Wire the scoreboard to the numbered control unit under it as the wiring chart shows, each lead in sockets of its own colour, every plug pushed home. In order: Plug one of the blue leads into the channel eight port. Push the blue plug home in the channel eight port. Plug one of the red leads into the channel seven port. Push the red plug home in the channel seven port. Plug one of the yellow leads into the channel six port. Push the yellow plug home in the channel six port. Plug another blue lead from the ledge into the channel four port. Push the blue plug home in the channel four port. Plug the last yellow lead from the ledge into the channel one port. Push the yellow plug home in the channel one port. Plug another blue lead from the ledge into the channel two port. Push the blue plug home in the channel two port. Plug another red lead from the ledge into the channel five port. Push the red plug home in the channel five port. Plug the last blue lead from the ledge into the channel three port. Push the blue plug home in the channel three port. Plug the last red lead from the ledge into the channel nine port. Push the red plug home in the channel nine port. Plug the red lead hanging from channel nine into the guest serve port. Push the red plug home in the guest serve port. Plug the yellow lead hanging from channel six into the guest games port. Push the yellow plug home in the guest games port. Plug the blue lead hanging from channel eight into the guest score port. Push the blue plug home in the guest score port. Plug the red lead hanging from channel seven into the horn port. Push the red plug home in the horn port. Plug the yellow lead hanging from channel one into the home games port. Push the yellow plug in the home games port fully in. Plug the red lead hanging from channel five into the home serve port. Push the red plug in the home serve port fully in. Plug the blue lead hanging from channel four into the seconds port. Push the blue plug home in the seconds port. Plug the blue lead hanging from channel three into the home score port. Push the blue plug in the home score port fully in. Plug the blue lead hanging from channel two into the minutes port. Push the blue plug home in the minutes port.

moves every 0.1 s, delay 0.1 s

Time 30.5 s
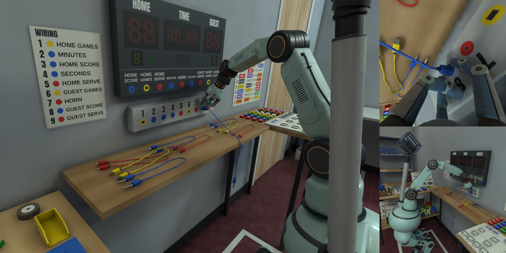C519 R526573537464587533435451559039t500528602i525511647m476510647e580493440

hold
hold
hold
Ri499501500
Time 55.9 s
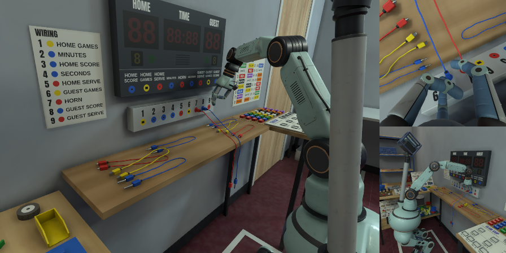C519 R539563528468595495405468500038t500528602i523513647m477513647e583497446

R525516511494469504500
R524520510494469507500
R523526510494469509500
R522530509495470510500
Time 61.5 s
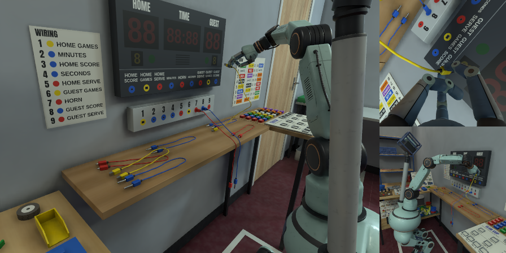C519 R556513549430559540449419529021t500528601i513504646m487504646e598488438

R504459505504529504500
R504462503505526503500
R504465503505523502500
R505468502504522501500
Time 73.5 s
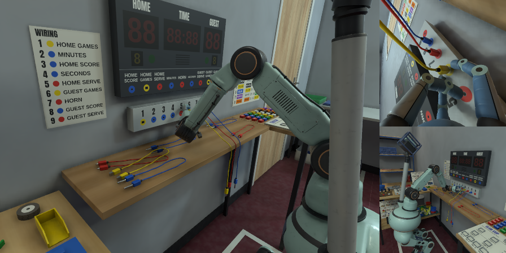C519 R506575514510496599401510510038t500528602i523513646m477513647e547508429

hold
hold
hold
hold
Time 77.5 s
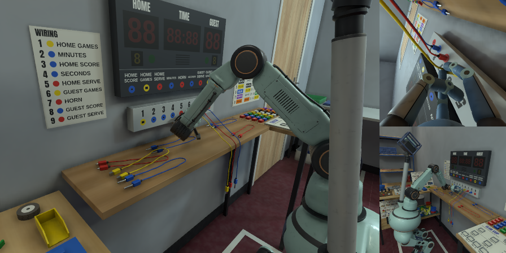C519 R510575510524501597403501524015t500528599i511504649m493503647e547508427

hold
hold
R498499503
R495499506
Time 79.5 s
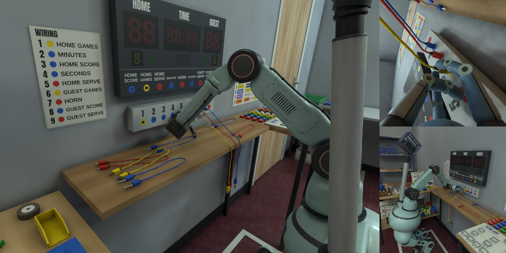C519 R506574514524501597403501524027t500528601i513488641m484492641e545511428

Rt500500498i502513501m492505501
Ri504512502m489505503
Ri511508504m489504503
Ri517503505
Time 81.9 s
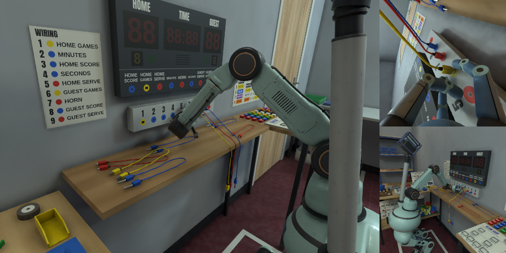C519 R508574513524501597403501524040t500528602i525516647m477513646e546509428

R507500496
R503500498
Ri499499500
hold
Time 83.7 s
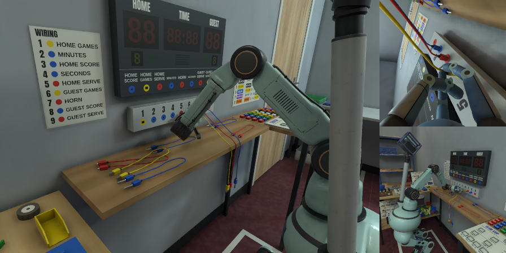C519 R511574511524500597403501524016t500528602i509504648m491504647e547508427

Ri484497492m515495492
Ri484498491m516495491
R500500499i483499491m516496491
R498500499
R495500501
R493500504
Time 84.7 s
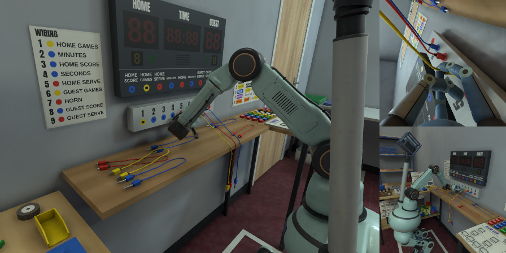C519 R508574513525500597403501525015t500528601i508496645m491497645e545510428

R490500508i496511501m506510500
Ri497512503m503512503
Ri498512504m500513504
hold
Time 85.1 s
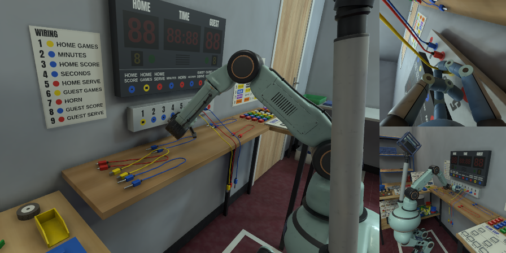C519 R506574513526500597403501526018t500527599i510491643m493492643e544511429

hold
hold
hold
hold
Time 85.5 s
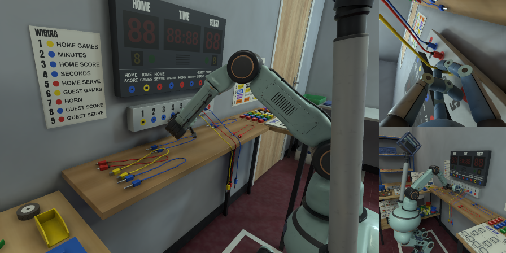C519 R506574514526500597403501526019t500527599i510491643m492491643e544511429

Ri508504501m492505502
Rt500500499i507504500m493504500
Ri506505500
R497501503i503509501m495507500
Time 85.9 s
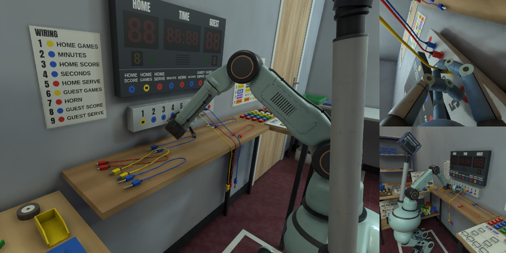C519 R505574514525500597403501525024t500527599i513488641m488491642e544512429

Rt500500501i502512501m494506501
Rt500501501i507508502m490506502
Rt500501502i512505503m489505503
Rt500501502i510505503m493507503
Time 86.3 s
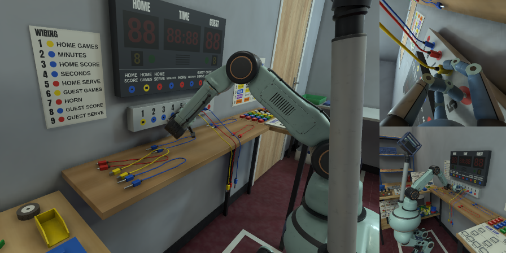C519 R505574515525500597403501525027t500527599i518500643m481499643e544512429

Rt500501502i503508502m498509502
Rt500500502i499509502m501509502
Ri497507501m502507501
Ri498505501
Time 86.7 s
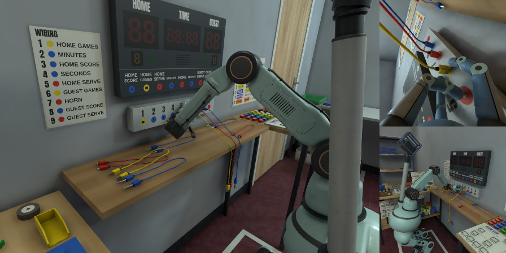C519 R505574515524500597403501524038t500529602i525508646m476508646e544512429

R499500500i496507501m502507500
R497500497i495509501m503508500
R495500492498500500500i495511501m503510500
R492500485495501498500i496511500m502509500
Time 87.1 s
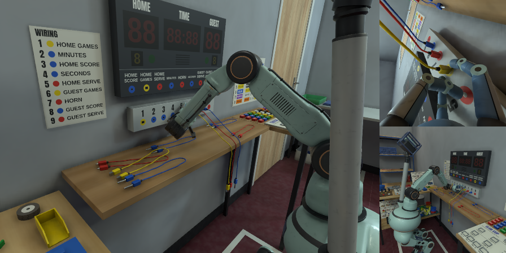C519 R505575514525500597403501525037t500528603i523511647m478512646e544512429

R489499479491503495500i500509500m499506500
R487499473485505492500i505503500m496502501
R487499468480507490500i505492500m496493500
R488499465475507489500i503491500
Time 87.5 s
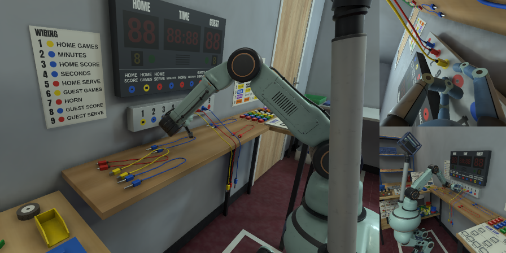C519 R501575506529511595404511528042t500528603i520521647m478519646e544509424

R488499464472506488500i500494500m500495500
R487499464470504489500m501500500
R487500464469502491500
R487500463469501493500m501501500
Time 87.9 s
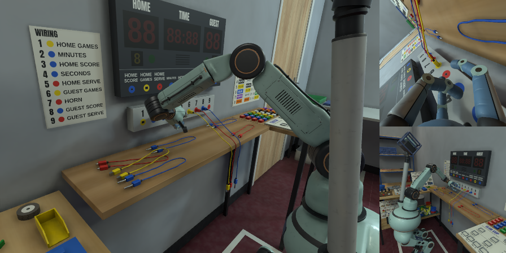C519 R496575490540541582411537526038t500528603i523513647m476512647e543507418

R488500463469499494500
R487501462468496496500
R487501461468495499500
R488502460468494502500
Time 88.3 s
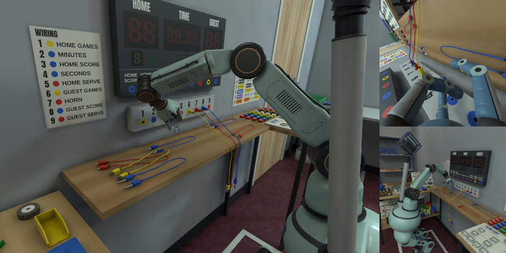C519 R490576473543570557414551503038t500528603i523513647m477513647e543507417

R488503461469493504500
R487503460470491507500
R487504460471490510500
R488505459472489512500
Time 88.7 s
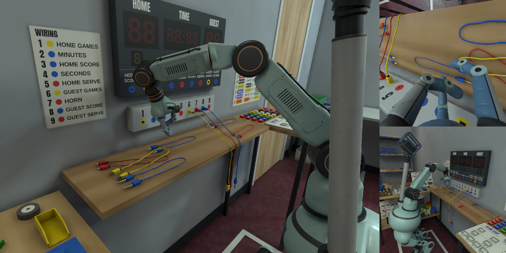C519 R483578454534591524413540471038t500528603i523513647m477513647e545505417

R487507458473489515500
R487508457476490518500
R488509456478490521500
R488510453479489523500
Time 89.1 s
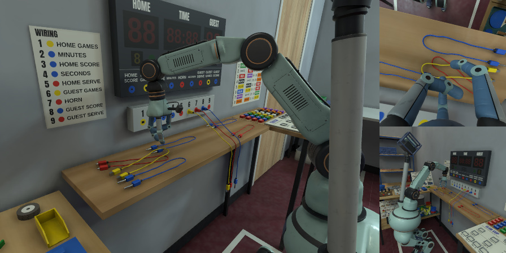C519 R477581435511599492415505448038t500528603i523513647m477513647e551499416

R487512453482490525500
R487515454485492526500
R488516457487494525500
R491517464490496522500
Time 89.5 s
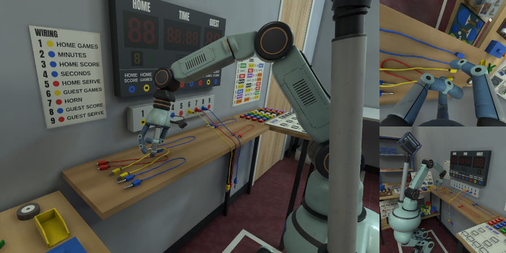C519 R470586415480592467429463440038t500528603i523513647m477513647e559493414

R493517474494497517500
R496516485496499511500
R499513493498500505500
R500507498499500502500
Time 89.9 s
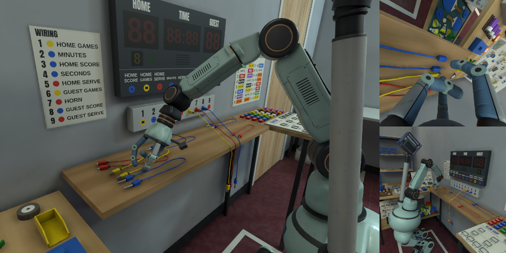C519 R466592403460581457444441442038t500528603i523513647m477513647e560492413

hold
hold
hold
R498505497
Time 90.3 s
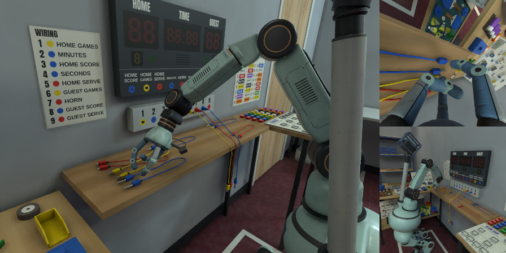C519 R466594402458580457445440442038t500528603i523513647m477513647e560492414

R496511495500499500500
R495517495
R496519496500499499500
R498515497
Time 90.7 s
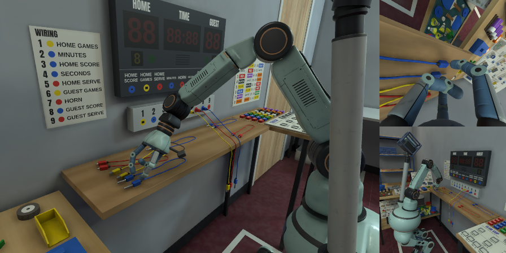C519 R464598401459580456445440442038t500528603i523513647m477513647e557494414

R500509499
R500504500
hold
hold
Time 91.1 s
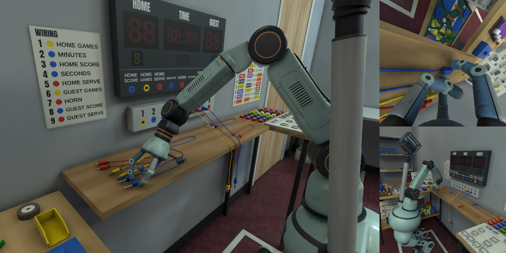C519 R464603400460580456445440442038t500528603i523513647m477513647e554496414

hold
Ri492496500m507496501
Ri490495499m509495499
Ri490494498m510494498
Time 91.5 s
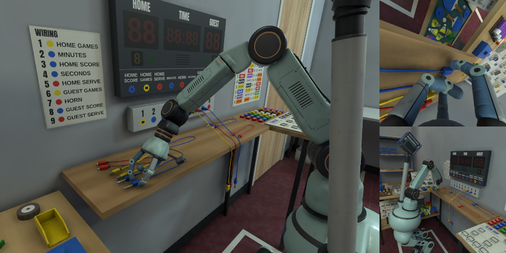C519 R464603400460580456445440442033t500528603i520511647m480512647e554496414

Ri489494496m511493496
Ri489494496m511494496
Ri488494495m511494496
hold
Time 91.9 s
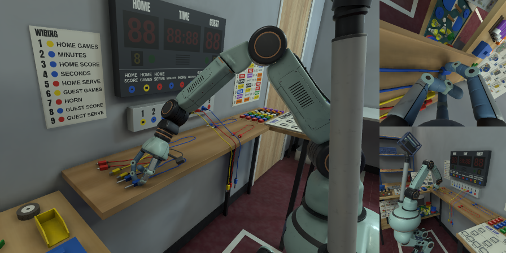C519 R464603400459580456445440442022t500528603i513506646m486506646e554496414

Ri489496495m511497495
Ri489497495
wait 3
R501496501
R501490503
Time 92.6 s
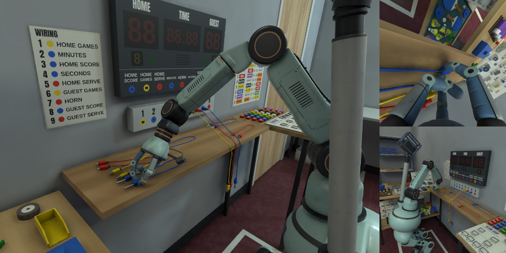C519 R464603400459580456445440442021t500528603i513505646m487505646e554496414

R503480507500500501500
R505470513
R507460521498501501500
R508451527497501502500
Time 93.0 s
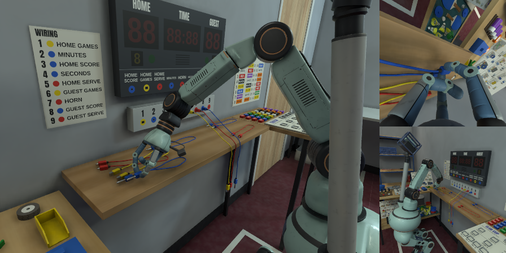C519 R465595403459580456446440442021t500528603i513504646m487505646e559493414

R509447527497501503500
R509443526496502504500
R508440520495502505500
R505438515494502505500
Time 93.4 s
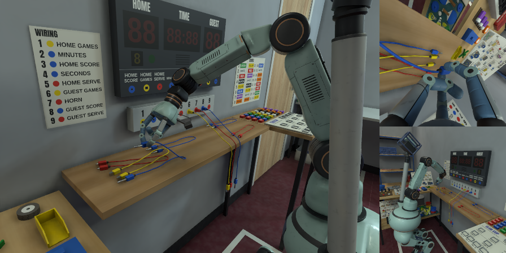C519 R469571414454575453447434446021t500528603i513504646m487505646e571487415

R503436509493502506500
R501435505493502507500
R501434502492503508500
R501435501492503508500
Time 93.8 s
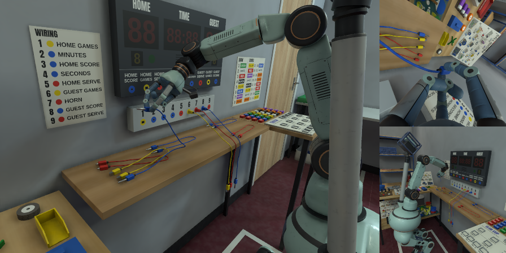C519 R470543419445566449452425454021t500528603i513504646m487505646e580482412

R501435501491503509500
R501436502491503510500
R501439502492503510500
R501443502492503509500
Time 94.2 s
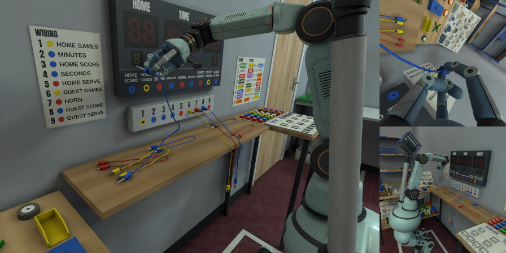C519 R470514419435552445461414466021t500528603i513504646m487505646e586480410

R501449502492503508500
R501456501493503508500
R500463501494502507500
R501467501495502507500
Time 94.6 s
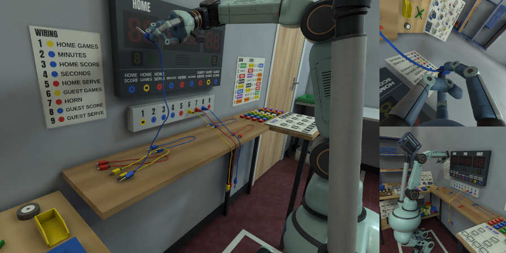C519 R470492420427537443470407477021t500528603i513504646m487505646e589479409

R501471501495502506500
R502472501496502506500
R503474499496503505500
R505477497496505505500
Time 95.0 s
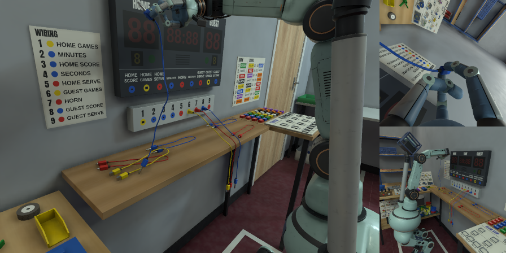C519 R471478421422527443479404484021t500528603i513504646m487505646e590479408

R508481495497507504500
R512486493498508503500
R515490491499510503500
R518493490499512502500
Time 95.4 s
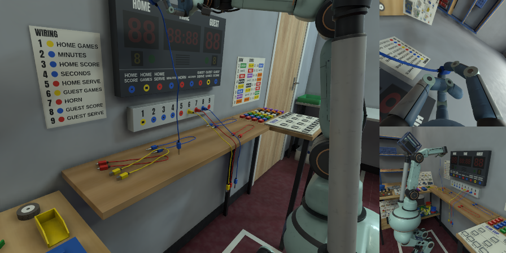C519 R474469419416520450483402490021t500528603i513504646m487505646e597477403

R521495490499512502500
R523496492500512502500
R525497496500512501500
R526497497499512501500
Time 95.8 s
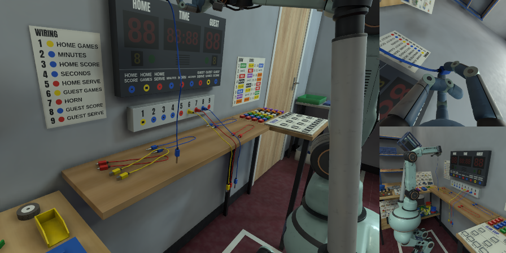C519 R482467415408516465485401494021t500528603i513504646m487505646e614476394

R528498500499513501500
R530499502500512501500
R532500505500512502500
R532501508500513501500
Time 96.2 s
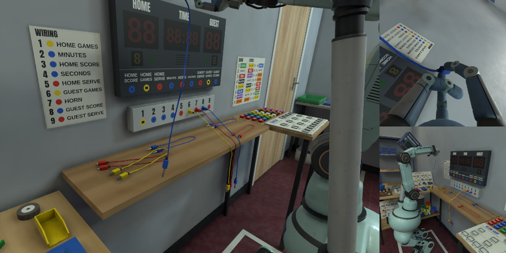C519 R494466415403514482486401498021t500528603i513504646m487505646e630478387

R531505512500513499500
R530511517500513497500
R528520522499514493500
R525529525499515489500
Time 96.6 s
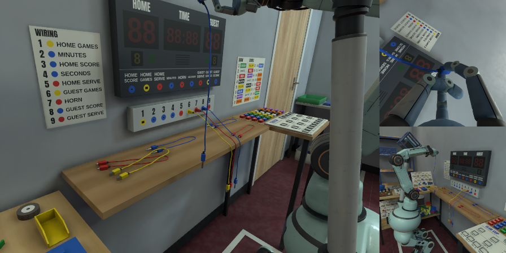C519 R508468421401514501486401500021t500528603i513504646m487505646e642483378

R522539528498516486500
R520546530497517484500
R518551530496517482500
R517553528495517482500
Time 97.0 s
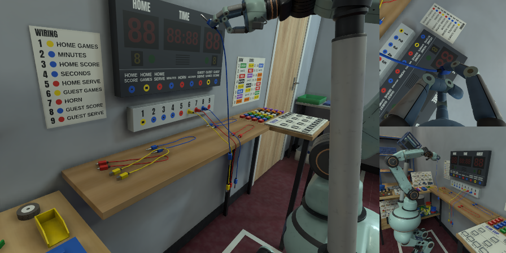C519 R518485432408532522469405509021t500528603i513504646m487505646e645486370

R516554527493517482500
R514553525492517482500
R512550523492517483500
R512547521491518483500
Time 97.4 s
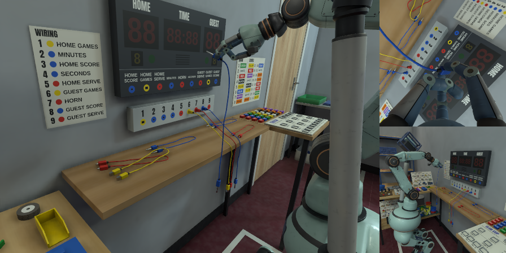C519 R526508443426556537451417527021t500528603i513504646m487505646e645485373

R511539517490517484500
R508532515489517485500
R505526513489515486500
R500523512491512489500
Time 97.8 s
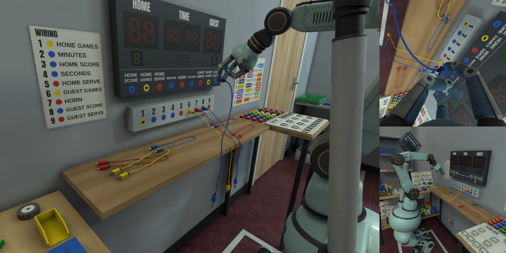C519 R531526450451576543444435551021t500528603i513504646m487505646e637481380

R493526513494507492500
R486532515496503495500
R478539520499499499500
R471545524502496502500
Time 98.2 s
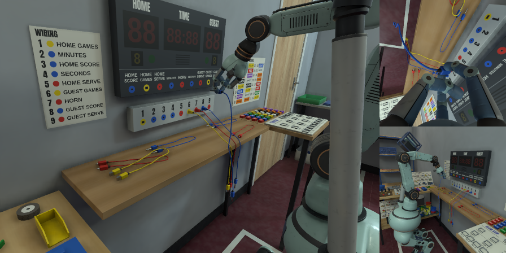C519 R529538456466585539443448564021t500528603i513504646m487505646e625477387

R467546527503494502500
R464544529503494502500
R462542531502495503500
R463537532502497503500
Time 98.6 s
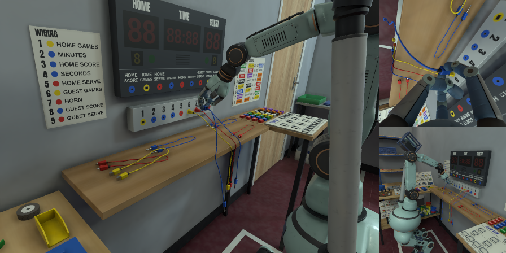C519 R516557468462584539440446559021t500528603i513504646m487505646e607476396

R466529530502498502500
R470522526
R475516521
R481510517
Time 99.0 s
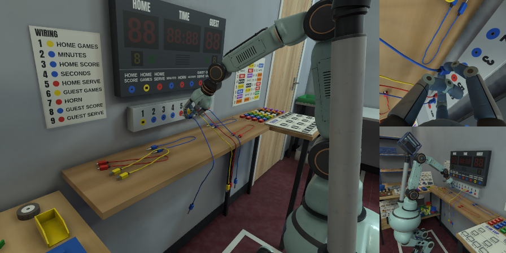C519 R502571481459583539440444556021t500528603i513504646m487505646e589479409

R488505511
R493502506
hold
R499500501
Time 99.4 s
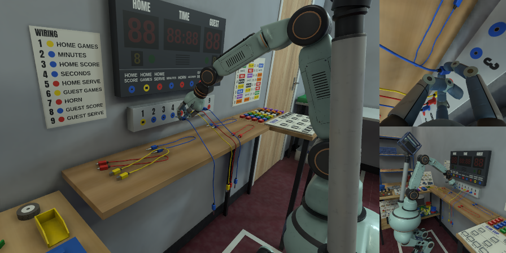C519 R496574486459582539440443556021t500528603i513504646m487505646e583482414

hold
hold
hold
hold
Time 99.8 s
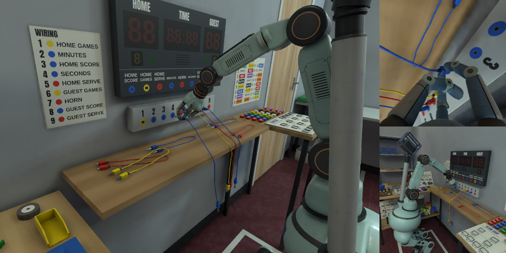C519 R495574486458582539440443556021t500528603i513504646m487505646e582482414

hold
hold
hold
hold
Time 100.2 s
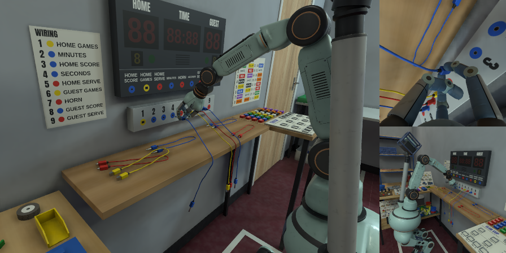C519 R495574486458582539440443556021t500528603i513504646m487505646e582482414

hold
hold
hold
hold
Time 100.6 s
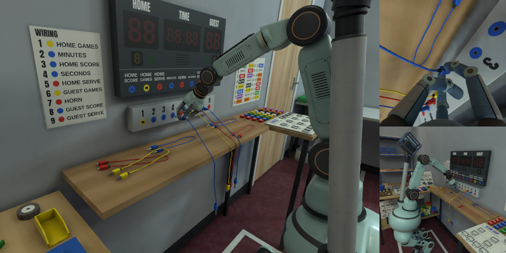C519 R495574486458582539440443556021t500528603i513504646m487505646e582482414

hold
R496499503501501501500
R493499505502502502500
R493500504
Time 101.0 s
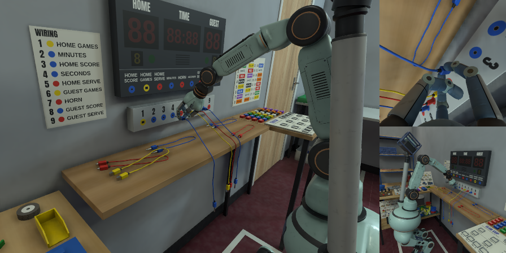C519 R495573487458582540441442556021t500528603i513504646m487505646e582482415

R495500503
R497500503
R497500503
R497500503
